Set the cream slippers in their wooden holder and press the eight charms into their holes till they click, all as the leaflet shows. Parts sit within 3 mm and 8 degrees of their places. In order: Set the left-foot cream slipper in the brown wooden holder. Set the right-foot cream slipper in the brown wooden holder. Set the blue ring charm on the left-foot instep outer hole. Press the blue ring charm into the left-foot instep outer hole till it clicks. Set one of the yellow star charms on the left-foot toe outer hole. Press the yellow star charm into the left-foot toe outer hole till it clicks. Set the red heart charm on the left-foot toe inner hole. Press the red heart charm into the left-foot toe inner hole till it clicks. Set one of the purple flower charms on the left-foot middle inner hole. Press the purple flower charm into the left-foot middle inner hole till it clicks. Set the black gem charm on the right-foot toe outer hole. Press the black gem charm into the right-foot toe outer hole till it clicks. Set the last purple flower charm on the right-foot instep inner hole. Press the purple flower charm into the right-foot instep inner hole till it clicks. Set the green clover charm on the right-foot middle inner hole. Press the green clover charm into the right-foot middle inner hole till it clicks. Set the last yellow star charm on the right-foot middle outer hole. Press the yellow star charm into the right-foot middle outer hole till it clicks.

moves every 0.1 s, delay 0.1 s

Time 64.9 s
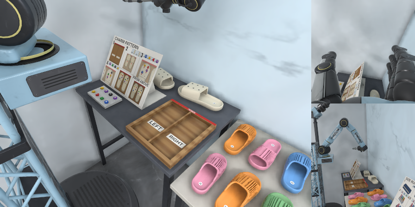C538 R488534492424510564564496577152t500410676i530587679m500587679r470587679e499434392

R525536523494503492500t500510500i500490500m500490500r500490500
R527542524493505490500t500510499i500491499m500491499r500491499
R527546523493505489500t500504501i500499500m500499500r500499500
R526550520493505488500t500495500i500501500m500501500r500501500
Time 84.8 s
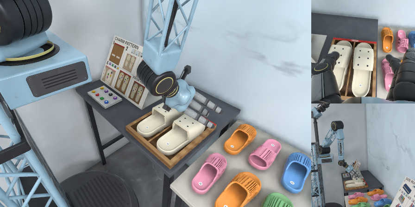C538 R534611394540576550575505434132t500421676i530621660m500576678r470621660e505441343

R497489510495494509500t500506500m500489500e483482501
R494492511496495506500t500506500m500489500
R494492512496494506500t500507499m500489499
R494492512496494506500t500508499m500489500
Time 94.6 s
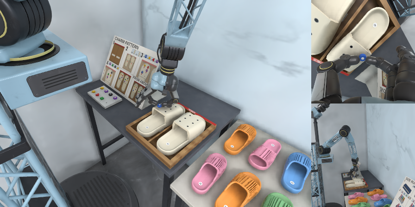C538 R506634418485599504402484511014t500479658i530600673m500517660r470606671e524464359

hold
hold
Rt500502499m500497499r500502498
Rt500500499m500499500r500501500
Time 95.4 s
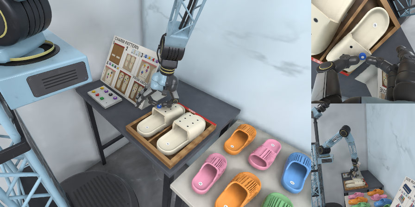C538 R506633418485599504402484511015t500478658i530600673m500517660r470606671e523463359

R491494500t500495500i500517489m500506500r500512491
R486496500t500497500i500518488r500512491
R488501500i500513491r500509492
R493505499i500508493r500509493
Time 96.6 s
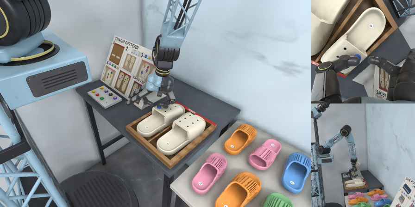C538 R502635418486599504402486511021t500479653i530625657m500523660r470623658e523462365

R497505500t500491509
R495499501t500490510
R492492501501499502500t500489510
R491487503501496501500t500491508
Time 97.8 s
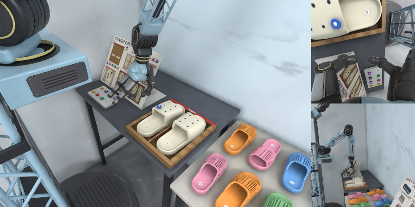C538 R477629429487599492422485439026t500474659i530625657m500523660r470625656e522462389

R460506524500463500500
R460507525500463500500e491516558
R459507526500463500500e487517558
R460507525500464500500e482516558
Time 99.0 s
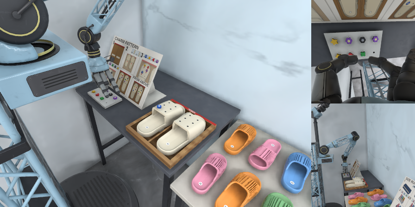C538 R426639463509599489572486432025t500474658i530625657m500523660r470625656e490481459

R468510521501467500500e463511531
R476513517501474499500e471513525
R484514511501483500500
R493509505501492500500
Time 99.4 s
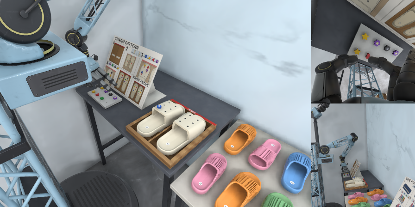C538 R414644472514599495594485470025t500474658i530625657m500523660r470625656e478486471

R498502501
hold
R500500500500500501500
hold
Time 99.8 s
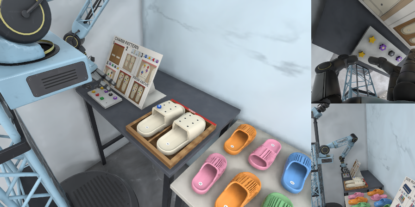C538 R413646472514599496595486474025t500474658i530625657m500523660r470625656e477487471

R500500500500500500500
R500501499
R500504499
R501508499
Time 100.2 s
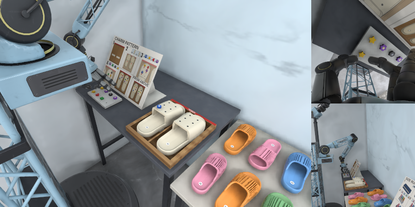C538 R413646472513599496596486474025t500474658i530625657m500523660r470625656e477488471

R500510500
R500509500501501500500
R501507500
R501505499
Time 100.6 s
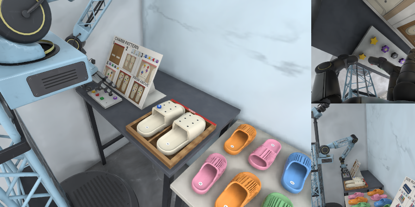C538 R413650472513599496595486473025t500474658i530625657m500523660r470625656e477491473

hold
hold
R500500500
hold
Rm500498500
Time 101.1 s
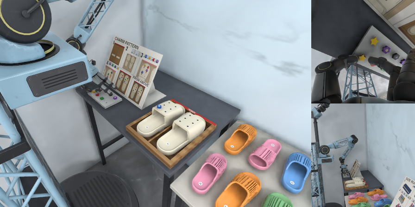C538 R413651472513599496595486473025t500474658i530625657m500523660r470625656e477492473

Rt500504500m500495500
Rt500508500m500495500
Rt500505500m500495500
Rt500504500m500495500
Rt500499499m500499499r500499501
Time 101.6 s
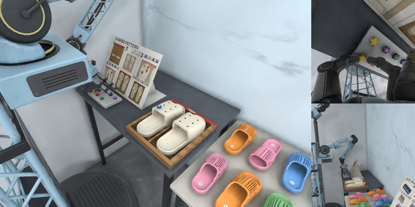C538 R413651472513599496595486473015t500479659i530625657m500518660r470625656e477492473

Rt500500498i500498502m500497498r500496504
R500500500t500501498i500494506m500496497r500493506
Rt500503498i500491508m500495498r500493506
R500497500i500492507r500492506
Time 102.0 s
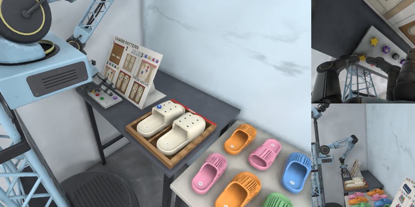C538 R413651472513599496595486473014t500479658i530621661m500517660r470620661e477492473

R500494500i500492506r500492506
R500490499i500495504r500492506
R501488499i500497502r500492505
R504484498500503500500r500493504
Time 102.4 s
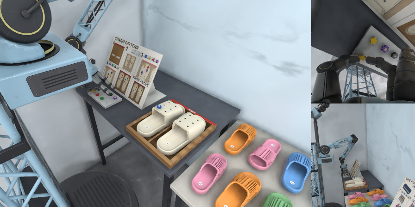C538 R413648472513599496595486473014t500479658i530610669m500517660r470611668e477488472

R508480494499508500500
R519477485499519501500r500494503e524480476
R530477477499529501500t500503499i500503498r500494503e536479466
R538480471498535500500e539480460
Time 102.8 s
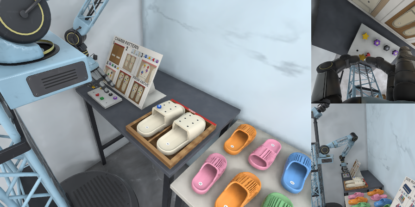C538 R419639468512599493588487454014t500479658i530608671m500517660r470604672e486479462

R540484470497537500500e538481457
R541486470497538499500e536482455
R542487469497538498500e533482453
R542487469498538498500e530481449
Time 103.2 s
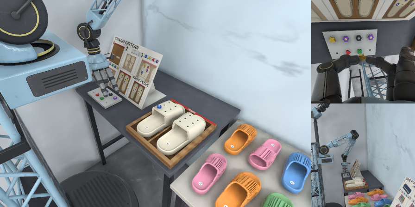C538 R436632454506599485549484414014t500479658i530610669m500517660r470600673e502471441

R543488470498537498500
R544489471497537497500
R545490472497538497500
R546491475497538497500
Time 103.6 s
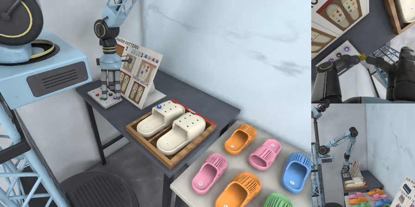C538 R455626441500598480494480402014t500479658i530611669m500517660r470600673e511461418

R547492477497537497500e514485446
R548494480498537497500
R550496483498538497500
R551497487498537497500
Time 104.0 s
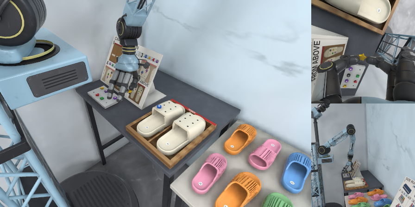C538 R475623431492597479440478423014t500479658i530611669m500517660r470600673e516455395

R552499491498537497500
R553501495499537498500
R553503499500537499500e511509465
R552507503500537499500e513515470
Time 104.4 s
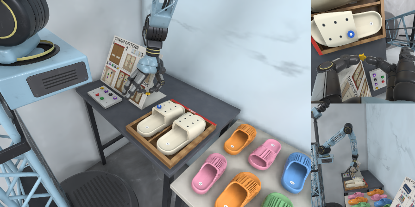C538 R498623428484597484407479469014t500479658i530611669m500517660r470600673e519456378

R549510505500534499500e512516478
R538513505500526499500e510515488
R525514504501517499500e508514495
R513509502501508499500e504508499
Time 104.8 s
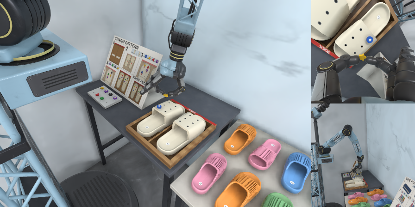C538 R517628429479597492403480514014t500479658i530611669m500517660r470600673e524464371

Re500500501
hold
hold
R500504501
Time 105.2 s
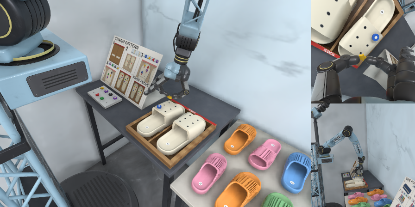C538 R519629430479598494404480518014t500479658i530611669m500517660r470600673e524464372

R500508501501500499500
R500509501
R500507500
R500507500
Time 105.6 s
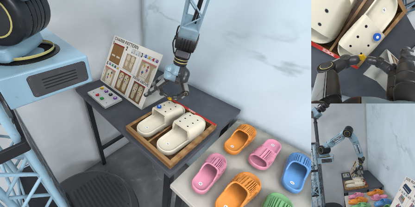C538 R519632430480598495403481517014t500479658i530611669m500517660r470600673e525466373

R499507500
R499506500
R499504499
R499502499
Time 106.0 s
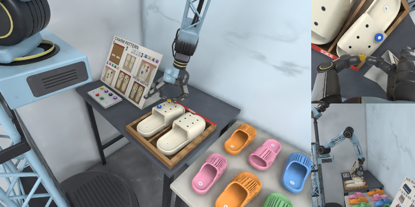C538 R519635430480598495403481517014t500479658i530611669m500517660r470600673e526468374

Rm500495497
hold
R500500500
Rt500502499m500496498
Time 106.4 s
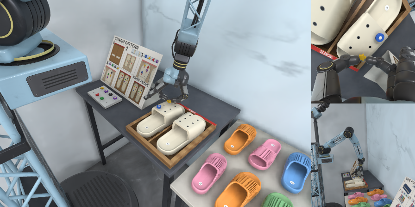C538 R519636430480598495403481517014t500479658i530611669m500516660r470600673e526468374

Rt500501500m500499500
R500499500t500499500m500501500
hold
R500499500t500498500m500502500
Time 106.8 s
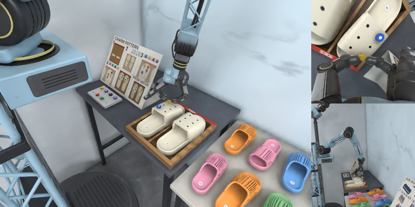C538 R519635430480598495403481517015t500479658i530611669m500517660r470600673e526468374

R499496500t500496500i500506496m500505500r500510494
R497493501t500496500i500507495m500506501r500515491
R491494501r500516490
R487497501i500505496m500503500r500513491
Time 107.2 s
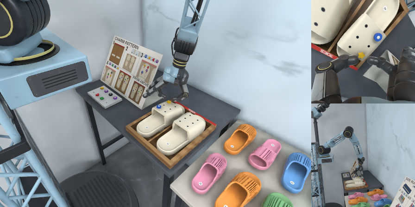C538 R517633430480598495403481517024t500475658i530616665m500522660r470613666e525466375

R490501501i500507494r500510492
R494505500i500507494r500507494
R498508499i500506495r500505496
R501509499
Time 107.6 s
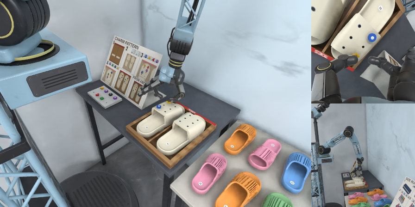C538 R514635430480598495403481517025t500475657i530623658m500524660r470624658e525466377

R502509499
R502511499
hold
Rt500495505
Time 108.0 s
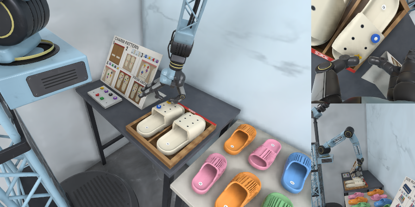C538 R515637430481598495403482517021t500479653i530624658m500524660r470625657e526467378

Rt500493506
Rt500492507
R498505500t500491508
R495499501t500490509
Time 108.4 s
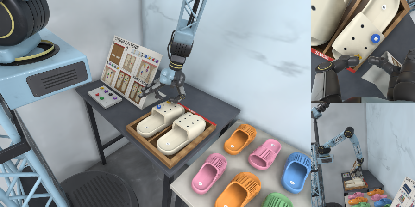C538 R515636430481598495403482517022t500478654i530624658m500524660r470625657e525467378

R493492501t500490509
R490486500500496501500t500491507
R487481498500491501500
R474480496500481501500t500502498
